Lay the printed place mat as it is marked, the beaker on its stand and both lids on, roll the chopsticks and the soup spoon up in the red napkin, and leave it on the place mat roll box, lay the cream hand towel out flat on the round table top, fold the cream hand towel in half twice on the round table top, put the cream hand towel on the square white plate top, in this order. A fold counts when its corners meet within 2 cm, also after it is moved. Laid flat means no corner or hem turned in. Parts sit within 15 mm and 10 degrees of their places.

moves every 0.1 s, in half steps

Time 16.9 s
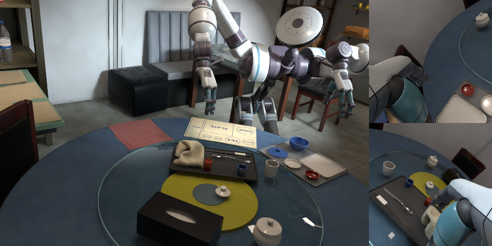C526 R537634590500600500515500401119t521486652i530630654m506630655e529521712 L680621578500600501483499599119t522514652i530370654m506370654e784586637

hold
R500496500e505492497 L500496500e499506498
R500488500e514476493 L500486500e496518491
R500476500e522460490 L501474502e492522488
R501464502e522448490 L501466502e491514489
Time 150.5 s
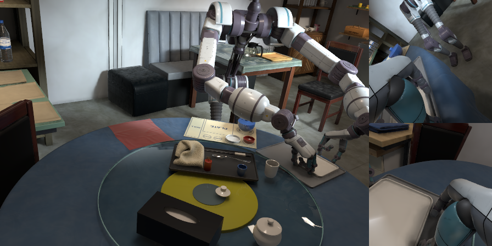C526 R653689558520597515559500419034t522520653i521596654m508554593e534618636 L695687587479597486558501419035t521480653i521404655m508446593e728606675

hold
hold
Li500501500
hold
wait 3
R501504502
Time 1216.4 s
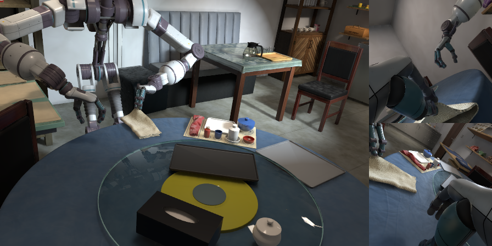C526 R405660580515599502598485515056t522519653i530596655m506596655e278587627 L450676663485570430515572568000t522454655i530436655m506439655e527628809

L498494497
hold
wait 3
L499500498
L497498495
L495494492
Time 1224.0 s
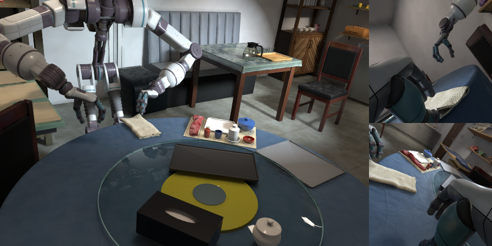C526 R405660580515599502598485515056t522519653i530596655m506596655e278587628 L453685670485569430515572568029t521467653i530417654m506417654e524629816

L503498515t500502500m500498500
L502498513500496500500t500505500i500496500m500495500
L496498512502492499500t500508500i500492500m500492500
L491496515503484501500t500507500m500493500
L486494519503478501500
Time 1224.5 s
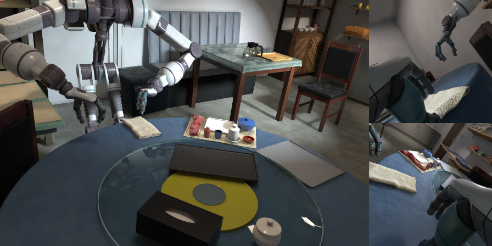C526 R405660580515599502598485515056t522519653i530596655m506596655e278587628 L453685674488570430511571569043t521474653i530410654m506410654e524628819

L485494524503474501500
L483494525502472499500i500499500
L483494525502472499500
L483494525504470499500e471534507
L485494524504472499500e470534505
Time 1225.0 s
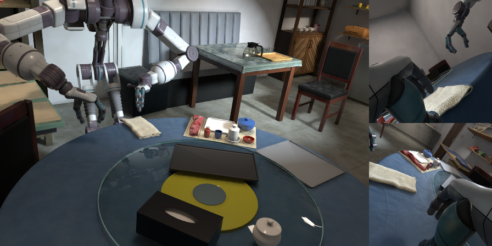C526 R405660580515599502598485515056t522519653i530596655m506596655e278587627 L450683681507572431492569572047t521475653i530408654m506408654e518635822

L485494521504474499500e468536506
L489496517502480499500e471530507
L492496510500486500500
L497500507
hold
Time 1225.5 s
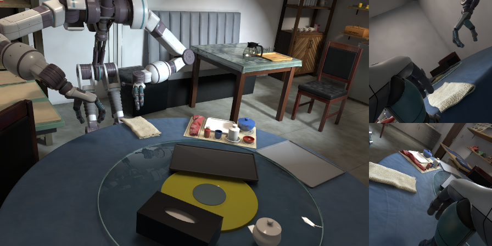C526 R405660580515599502598485515056t522519653i530596655m506596655e278587628 L448682684515573434483568571047t521475653i530408654m506408654e512641823

hold
hold
R504502502t500503500i500496500m500496500
R510504505501502502500t500507500i500492500m500493500
R521506510t500510500i500489500m500490500
R530506514499504503500t500511500i500494500m500495500
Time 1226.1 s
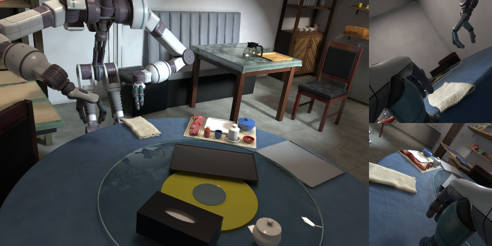C526 R408661581514599503598486514039t522527654i530587655m506588655e280588627 L448682684515573434484568571047t521475653i530408654m506408654e512641823

R537508516499506503500t500504500i500495500m500494500
R538508518499506506500t500504500m500496500
R539510520501506504500t500502499i500496499m500498499
R538510518499506503500t500508498i500494498m500498499
R538510518499506503500t500501500i500499500m500499500e525498486
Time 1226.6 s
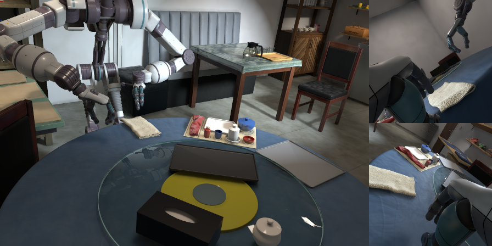C526 R418664586511599502599489508026t522535652i530580654m506583654e285589624 L448682684515573434484568571047t521475653i530408654m506408654e512641823

R538508518499504503500t500503500i500499500m500498500e528494484
R538508518499506503500t500505499i500497499m500498499
R538510518501506504500t500498500i500502500m500500501
R538510518501506504500m500501501
R540510517499506503500
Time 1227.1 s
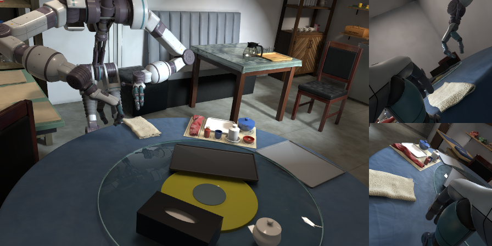C526 R427666590507600502600493503028t522534653i530582654m506583655e293588620 L448682684515573434484568571047t521475653i530408654m506408654e512641823

R539510520499506503500
R538510518498506504500
R538508518499506503500
R538510518499506503500
R538510518501504504500e537498488
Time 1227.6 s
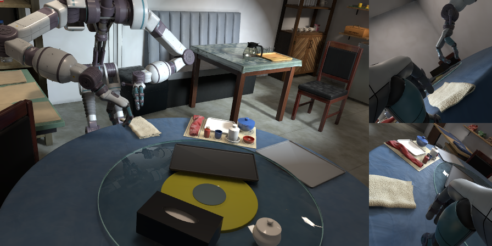C526 R437669595504600501600496498029t522533653i530583654m506583655e301590618 L448682684515573434484568571047t521475653i530408654m506408654e512641823

R538510518501504504500
R540508517499506503500
R538510518499506503500
R539510520498506504500
R538508518498506504500
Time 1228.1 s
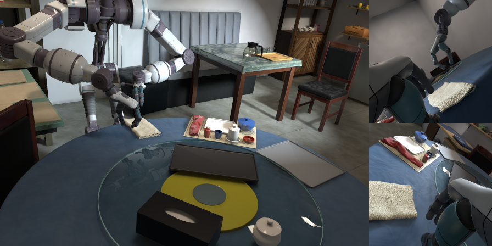C526 R446671599501600501600499494029t522533653i530583654m506583655e310590615 L448682684515573434484568571047t521475653i530408654m506408654e512641823

R539510520501506504500
R534510516501506504500e538502492
R524506511e526498495
hold
hold
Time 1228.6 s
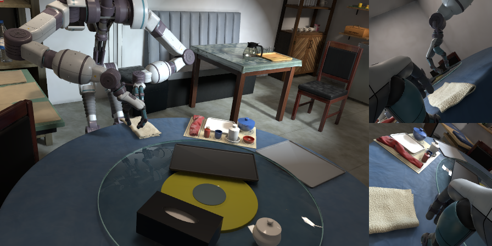C526 R453672602498600501599502490029t522533653i530583654m506583655e318591614 L448682684515573433484568571047t521475653i530408654m506408654e512640823

R498502501
hold
R509502503
R524506511501504502500
R534508516499506503500
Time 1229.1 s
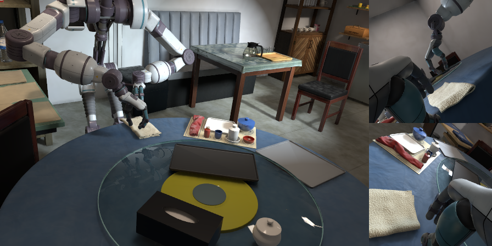C526 R454673603498600501599502489029t522533653i530583654m506583655e319592614 L448682684515573434484568571047t521475653i530408654m506408654e512641823

R538510518499506503500
R538510518499504503500
R537510516501504504500
R534508516499504503500e540502495
R530510516499504503500
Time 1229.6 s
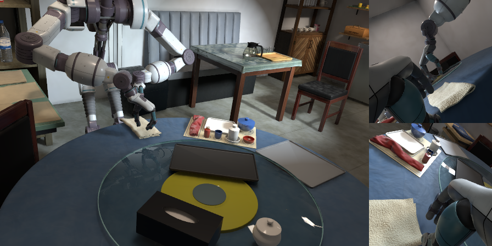C526 R464676608495600501599505485029t522533653i530583654m506583655e330594613 L448682684515573434484568571047t521475653i530408654m506408654e512641823

R524512515
R521512515
R521514515
R521514515
R521514515
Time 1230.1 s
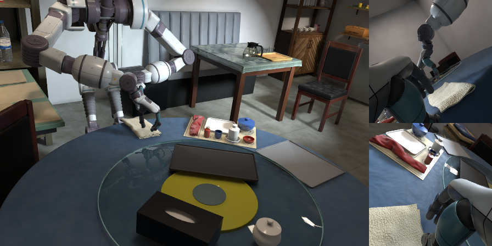C526 R470679612494600501599506484029t522533653i530583654m506583655e336597613 L448682684515573434484568571047t521475653i530408654m506408654e512641823

R521512515
R521512515
R521512515
R519512514
R517514511
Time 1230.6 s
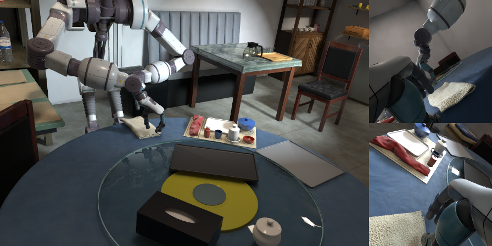C526 R475682615494600501599506484029t522533653i530583654m506583655e341599614 L448682684515573434484568571047t521475653i530408654m506408654e512641823

R513514508e514504503
R509514506e510502501
R504512502
R500516500
R499512498
